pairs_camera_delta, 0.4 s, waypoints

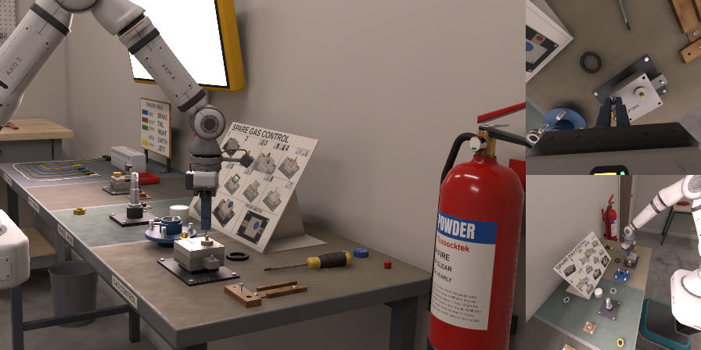R -125 106 1437, -3 98 20, 1 20 -98, 8. Camera 465, 3 -98 -18

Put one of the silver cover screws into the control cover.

position x=+0 y=+6 z=+1 grip=-8
